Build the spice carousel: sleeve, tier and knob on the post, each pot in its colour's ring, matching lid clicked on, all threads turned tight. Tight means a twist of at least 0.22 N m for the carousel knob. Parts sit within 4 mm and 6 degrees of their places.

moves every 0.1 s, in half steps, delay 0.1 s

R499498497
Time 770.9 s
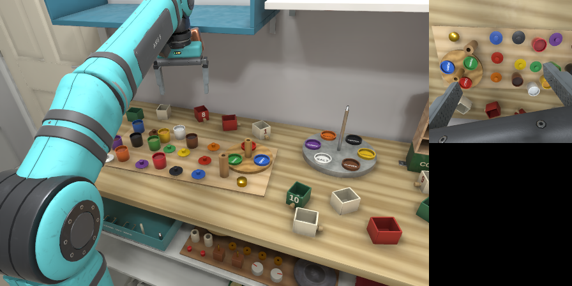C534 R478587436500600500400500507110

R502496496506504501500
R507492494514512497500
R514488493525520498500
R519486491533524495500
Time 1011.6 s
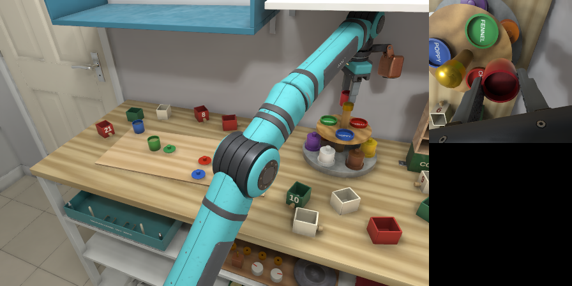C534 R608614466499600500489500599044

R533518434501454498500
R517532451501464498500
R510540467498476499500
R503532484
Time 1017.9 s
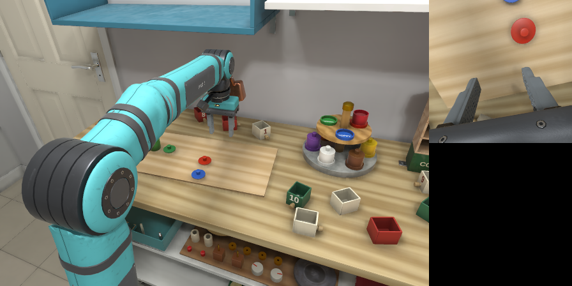C534 R496634457501600500406501534057

R355506544499484502500
R356504545501484503500
R355504544502484501500
R355504544502484501500
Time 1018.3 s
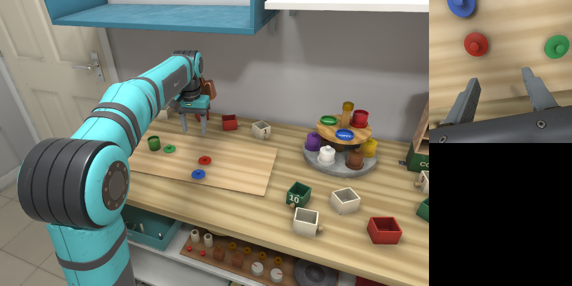C534 R473635464501600500403501525057

R355504544502484501500
R358506545499484502500
R366512542499486502500
R379518539499488502500
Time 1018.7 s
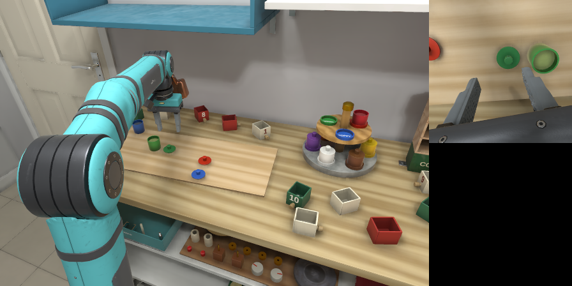C534 R451637471501600500401501517057

R407528528502490501500
R439532519
R468524508
R486514503
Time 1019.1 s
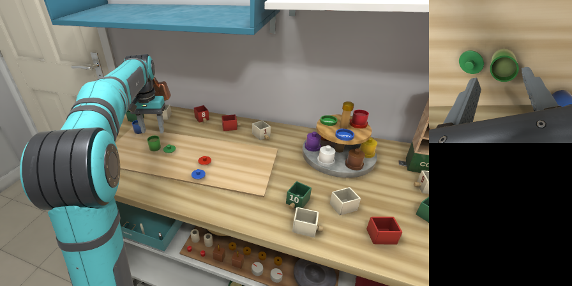C534 R439641475501600500401501513057

hold
hold
hold
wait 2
R503498499
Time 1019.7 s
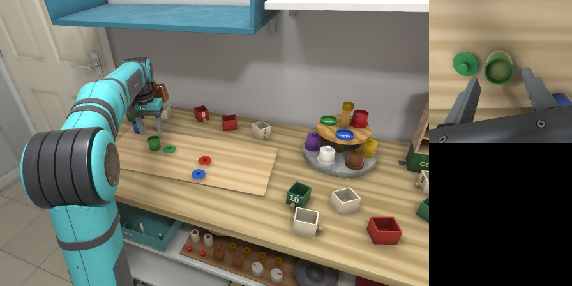C534 R438642475500600501401500512057

R505498498
hold
hold
hold
R501498498
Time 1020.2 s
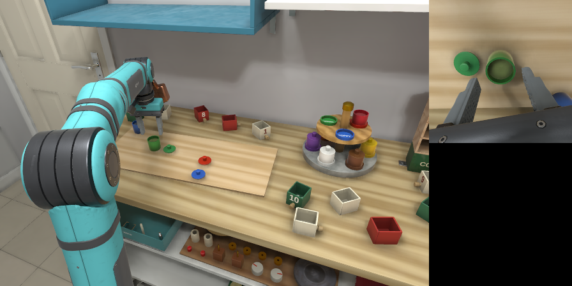C534 R438643475500600501401500512057

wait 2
R501510498
R501522498
R501540498
R501550498
R501548498
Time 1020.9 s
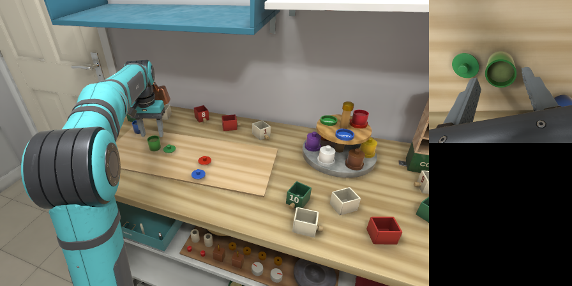C534 R438647475500600501401500512057

R499538497
R501522498
hold
R501504498
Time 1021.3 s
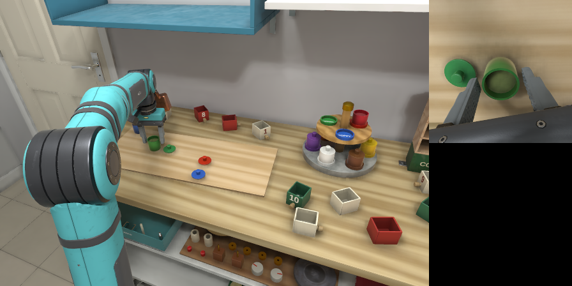C534 R438653475500600501401500512057

R501500498500500500460
R499498497500500500460
R499498497500500500460
R501498498500500500490
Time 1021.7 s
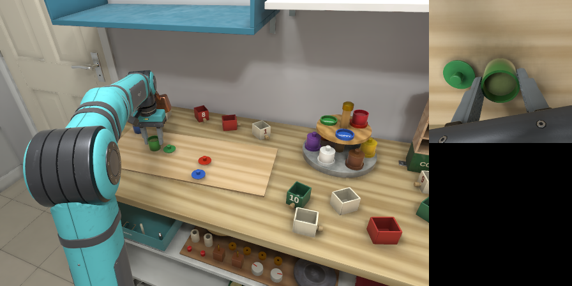C534 R438653475500600501401500512044

R501498498499500502490
R501498498499500502490
hold
hold
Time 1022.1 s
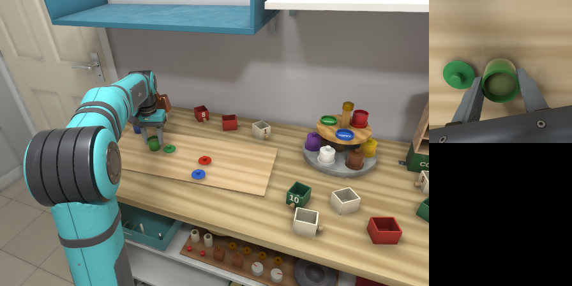C534 R438653475500600500401500512044

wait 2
R503480499
R508462497
R529438493500496500500
R557426490500492500500
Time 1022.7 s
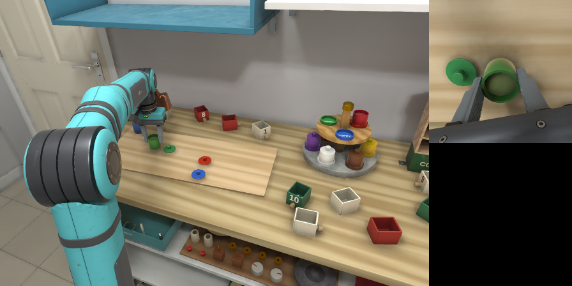C534 R440649475500600500401500512044

R593434486500488500500
R623452482500484500500
R640468478501482498500
R650478476501480498500
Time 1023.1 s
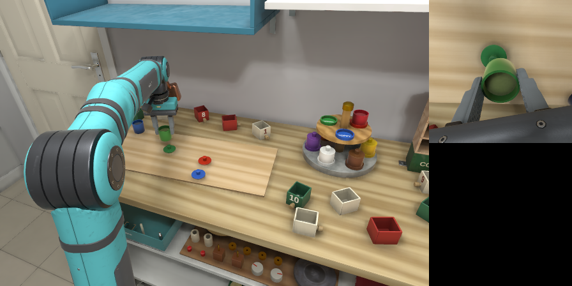C534 R456641473499600500400499504044

R652482476501480498500
R654484477501480498500
R654484477501480498500
R652484476498480499500
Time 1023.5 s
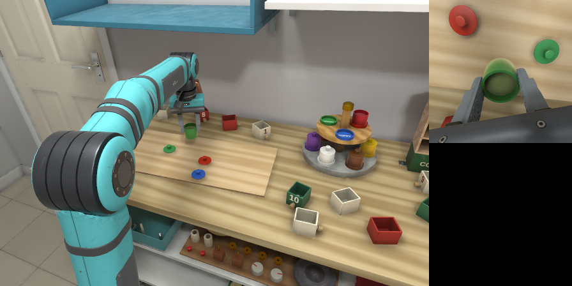C534 R480638470500600501400500493044

R652482476498480499500
R651482478498480499500
R653480479501480498500
R653480479501480498500
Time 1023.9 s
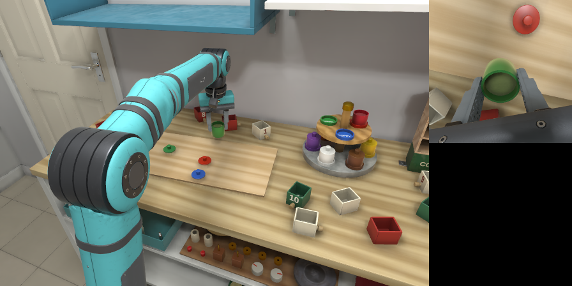C534 R504636466499600500402499482044

R652476481501480498500
R651474483501480498500
R651470485501480498500
R650470486499480497500
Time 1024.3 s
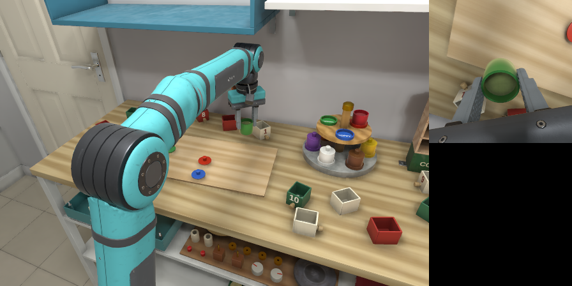C534 R528632464500600501404500472044

R651466489498480499500
R649462493498480499500
R648458494500480500500
R648456496501480498500
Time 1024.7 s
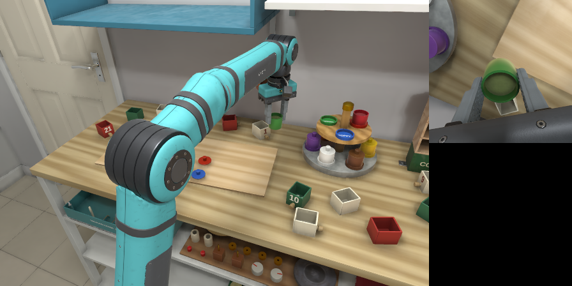C534 R552627463499600500408499461044

R647456498501480498500
R646458500501480498500
R643464501501482498500
R635472500500482500500
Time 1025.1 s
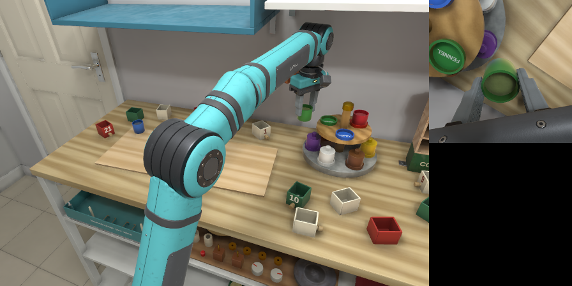C534 R575621463500600501413500452044

R605488500498486499500
R572504499498490499500
R539508500
hold
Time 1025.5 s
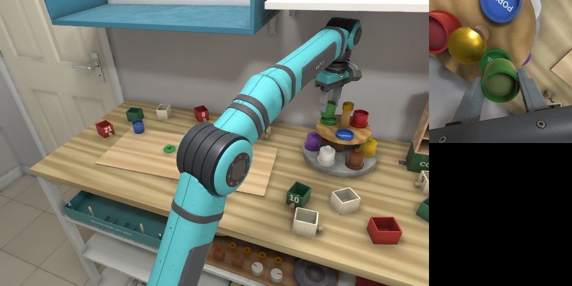C534 R590620463500600500416500446044

hold
hold
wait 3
R494496498
hold
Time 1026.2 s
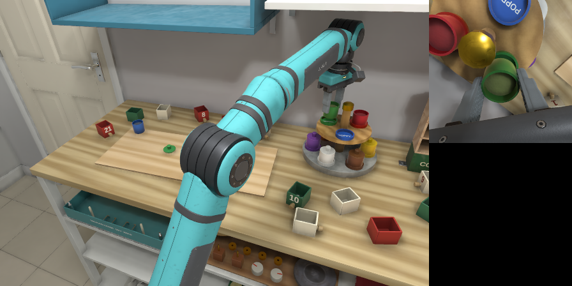C534 R591621464500600500416500446044

R494496498
hold
hold
R496504498
R496512498
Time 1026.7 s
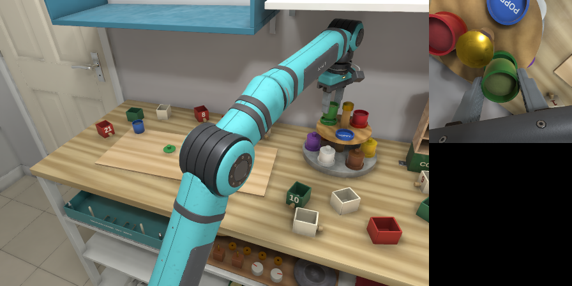C534 R590621464500600500416500446044

R496518498
R496520498
R497520497
R497516497
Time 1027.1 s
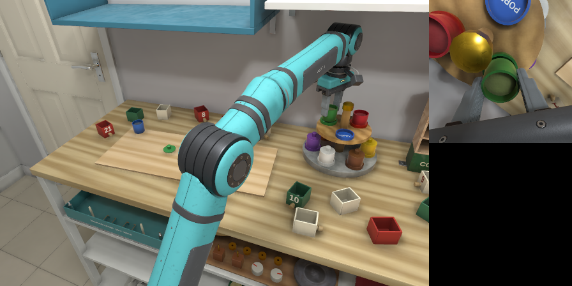C534 R590625464500600500416500446044

R499510497
hold
hold
hold
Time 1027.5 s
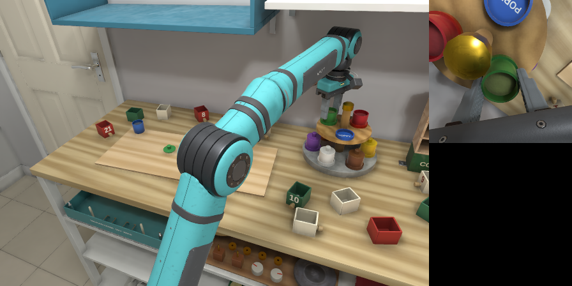C534 R590626463500600500416500446044

hold
R496498498500500500510
hold
hold
hold
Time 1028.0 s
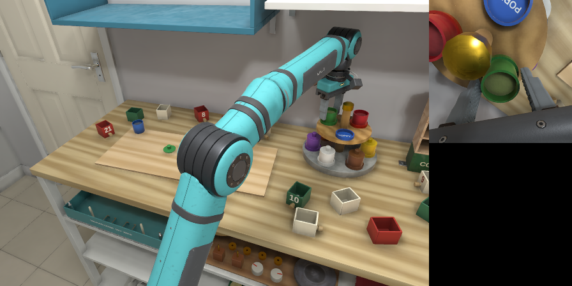C534 R590626464500600500416500446054

R498486499
R496472498
R486452496501498498500
R467434495
R440436493501494498500
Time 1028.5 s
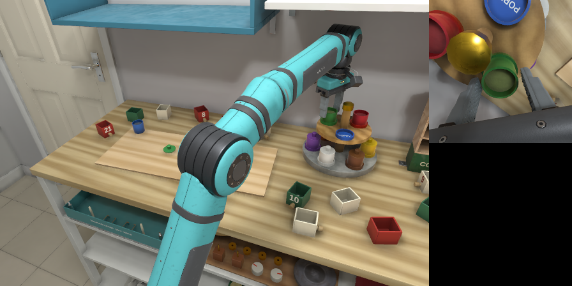C534 R589622464500600500416500445054

R407462493500492500500
R384496491500490500500
R367522490500490500500
R360540492502488501500
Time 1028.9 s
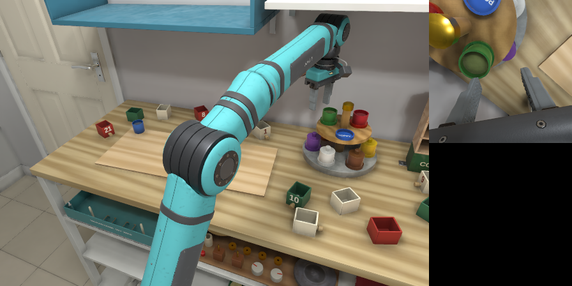C534 R575617463500600500419500442054

R357552493502488501500
R358556495502488501500
R357554499500488500500
R356548505499488502503
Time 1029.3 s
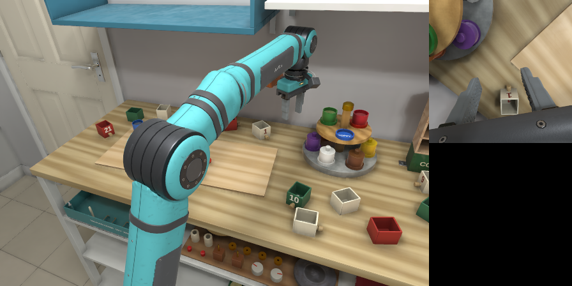C534 R554626462501600500422501437054

R354542511499488502500
R352536519500488500500
R350528524502488501500
R352522530502488501500
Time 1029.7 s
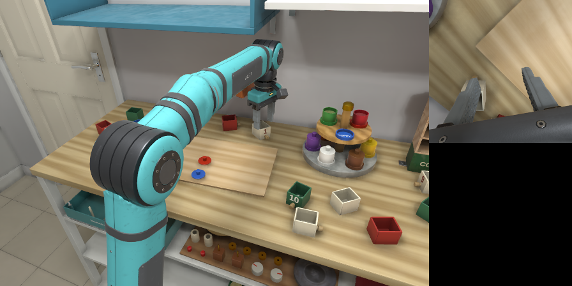C534 R531633464501600500427500432057

R352518534501488503500
R354514541499488502500
R354510546500488500500
R355508548500488500500
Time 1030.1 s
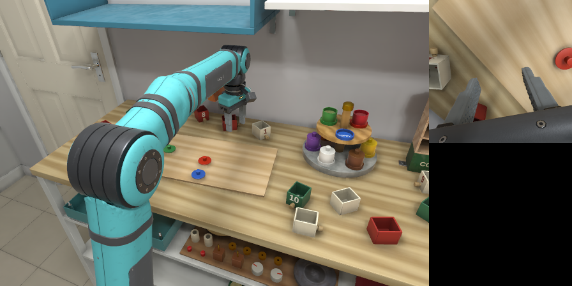C534 R508636470500600500432500427057

R354504550502488501500
R356502551501488503500
R355502553501488503500
R357502554499488502500
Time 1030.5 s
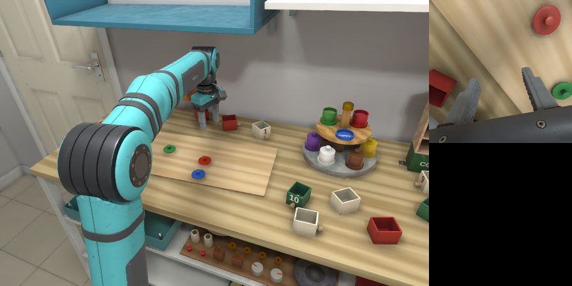C534 R485637478501600500436500423057

R356500555500488500500
R356498555500490500500
R358498556502490501500
R358500556502488501500
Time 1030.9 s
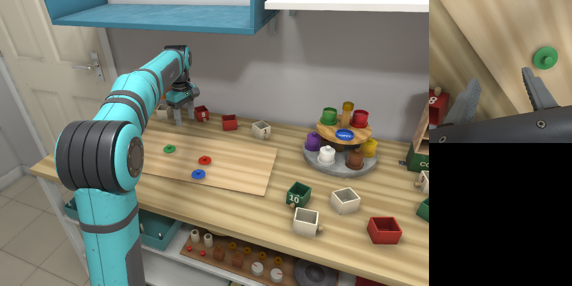C534 R463638487501600500441500419057

R358498556501488503500
R358500556499488502500
R360498557499488502500
R362502556500490500500
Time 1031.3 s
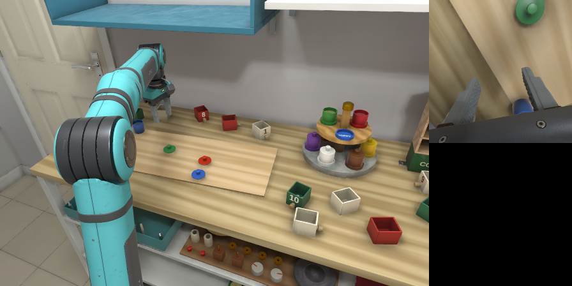C534 R441638496500600500447500415057

R368506554502490501500
R387516545502492501500
R418524532
R451524518501496503500
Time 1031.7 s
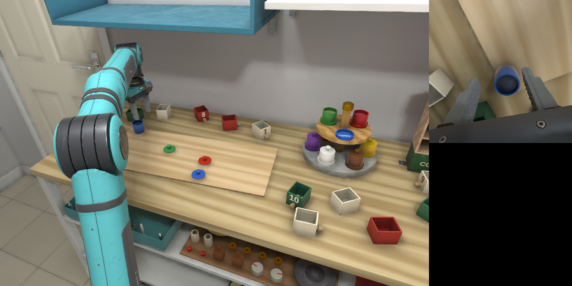C534 R421640505501600500451500413057

R477516508
hold
hold
R501498498500500500500
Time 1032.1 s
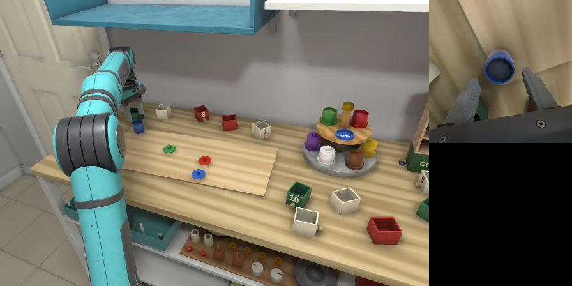C534 R416643507500600500452500412057

hold
hold
R505508498
R507522499
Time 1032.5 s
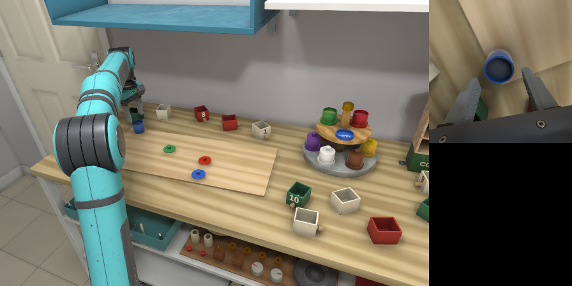C534 R416643507500600500452500412057

R507540499
R505550498
R503546499
R502538496
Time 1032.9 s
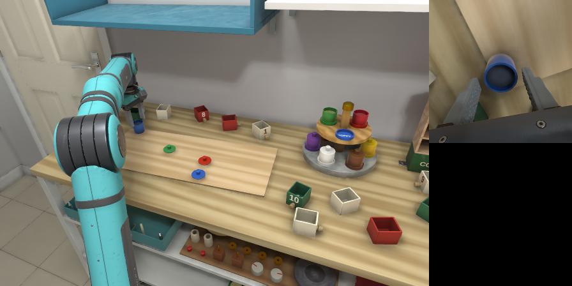C534 R417650507500600500452500412057

R501522498
hold
hold
R503498499500500500460
